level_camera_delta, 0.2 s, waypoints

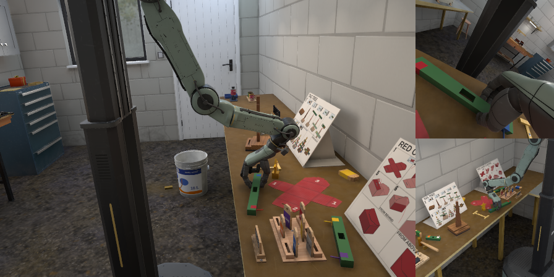R 163 580 1118, 0 100 0, -97 0 24, 25, tips 20 35 148, 31 79 150, 8 79 149, -13 48 77. Base. Camera 601, -2 32 95, 100 6 0

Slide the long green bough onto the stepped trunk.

R500495500500500500484t504534487i498482494m499483493r500500496 B500500500
